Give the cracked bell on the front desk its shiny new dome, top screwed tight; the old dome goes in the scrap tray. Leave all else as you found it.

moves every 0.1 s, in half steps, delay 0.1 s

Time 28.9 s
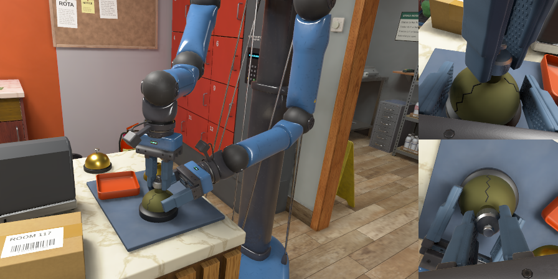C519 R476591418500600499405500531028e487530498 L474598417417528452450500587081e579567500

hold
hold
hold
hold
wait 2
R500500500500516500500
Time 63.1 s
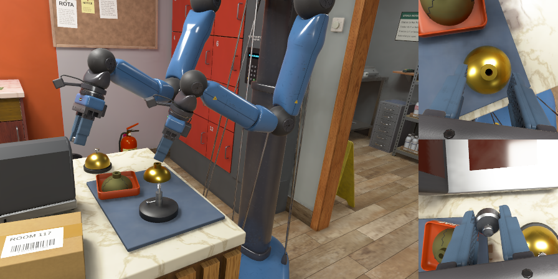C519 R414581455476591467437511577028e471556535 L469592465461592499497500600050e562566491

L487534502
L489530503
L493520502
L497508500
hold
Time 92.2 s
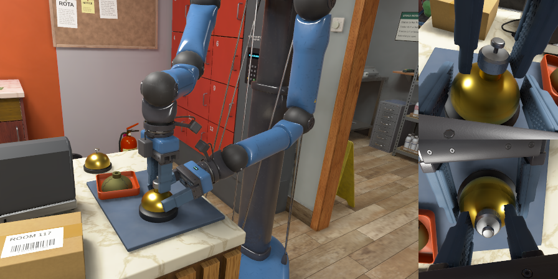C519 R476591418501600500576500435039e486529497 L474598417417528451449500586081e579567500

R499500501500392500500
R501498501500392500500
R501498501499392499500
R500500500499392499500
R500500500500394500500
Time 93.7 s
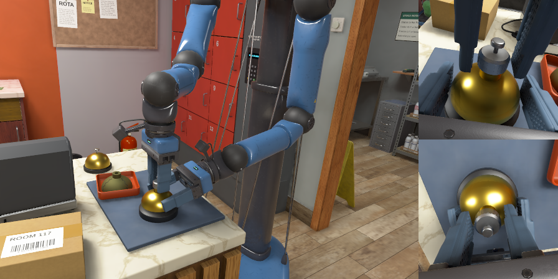C519 R476591418499600500429499571039e487529497 L474598417417528451449500586081e579567500

R501498501500428500500
R501498501499456499479
R500500500499478499500
R499500501
R499500501500514500500
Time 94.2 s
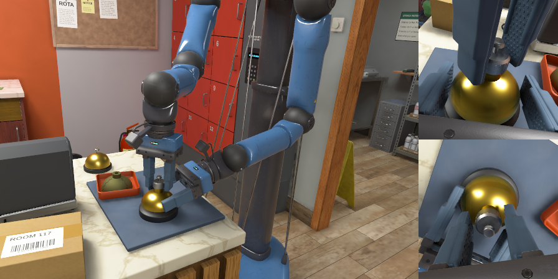C519 R476591418500600499404500530032e487530497 L474598417417528451449500586081e579567500

R499500501501534501500
R501500501501564501500
R500500503500590500500
R500500503500602500500
R501500501501606501500
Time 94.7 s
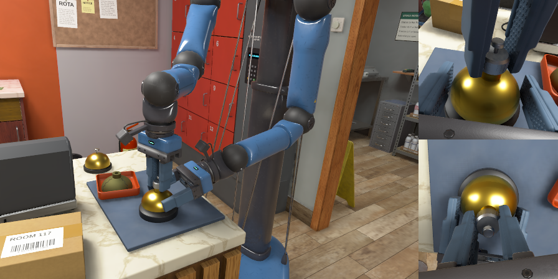C519 R476591418500600499434500575028e487530497 L474598417417528451449500586081e579567500

R501500501501608501500
R501500501501608501500
R500500500503608500500
R501500501503608500500
R501500501501608501500
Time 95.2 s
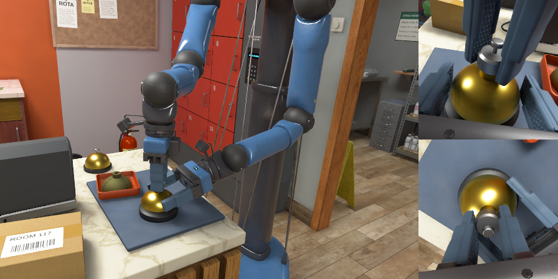C519 R476591418500600500530500595028e487529497 L474598417417528451449500586081e579567500

R501500501500606500500
R500500500501606499500
R500500500503608500500
R500500500501610499500
R500500500500608500500
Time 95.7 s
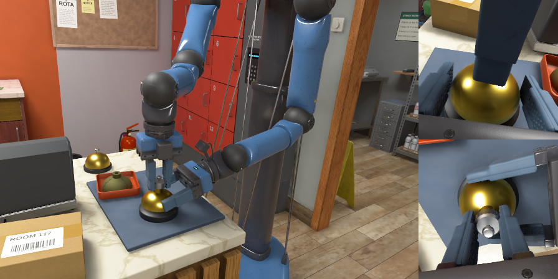C519 R476591418500600500597500524028e487529497 L474598417417528451449500586081e579567500

R500500500500608500500
R500500500501608499500
R500500500501608499500
R500500500500608500500
R500500500500608500500
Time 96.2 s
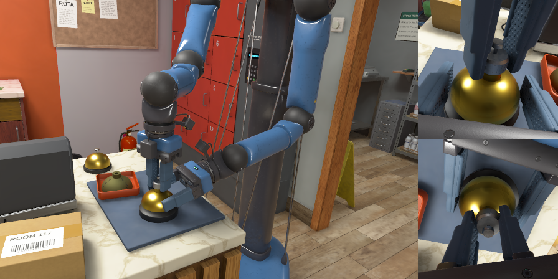C519 R476591418500600500571500429028e487529497 L474598417417528451449500586081e579567500

R499500501500608500500
R499500501500608500500
R499500501500608500500
R499500501500608500500
R499500501500608500500
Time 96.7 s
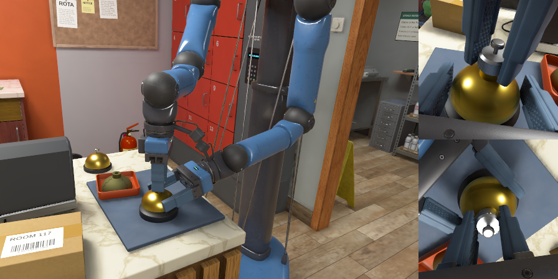C519 R476591418500600499476499403028e487530497 L474598417417528451449500586081e579567500

R499500501500608500500
R499500501500608500500
R499500501500604500500
R499500501500596500500
R499500501500572500500
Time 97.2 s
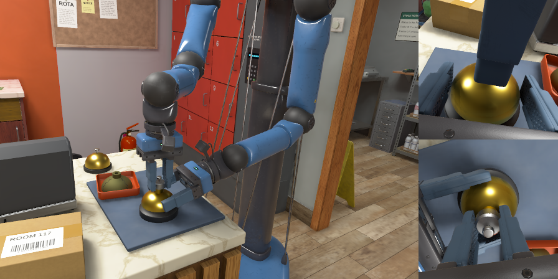C519 R476591418500600499405500467028e487530497 L474598417417528451449500586081e579567500

R499500501500544500511
R499500501500522500500
R499500501500510500500
hold
hold
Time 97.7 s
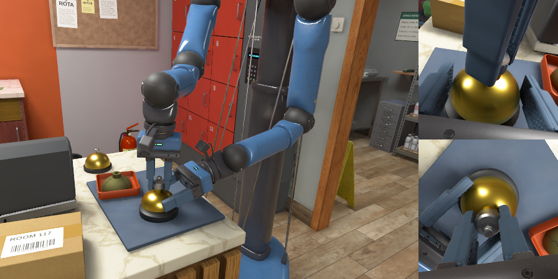C519 R476591418500600499400500498030e487530497 L474598417417528451449500586081e579567500

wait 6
R501498501
hold
hold
hold
R500498500500484500500
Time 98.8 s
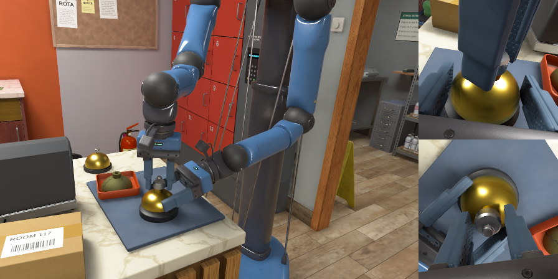C519 R476591418500600499400500498039e487530498 L474598417417528451449500586081e579567500

R500498500500462500500
R500500500500434500500
R500500500500410500500
R501498501500398500500
R501498501500394500500
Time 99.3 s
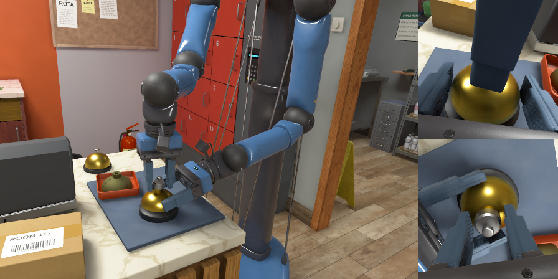C519 R476591418500600499417499444039e487530497 L474598417417528451449500586081e579567500

R501500501500392500500
R500500500500390500500
R500500500500390500500
R500498500500392497500
R500498500501392499500
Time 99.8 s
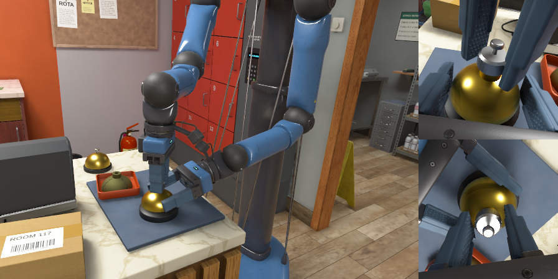C519 R476591418500600499505499400039e487529497 L474598417417528451449500586081e579567500

R499500501500390500500
R501500501499390499500
R501498501499392499500
R500498500500392500500
R499500501500392500500
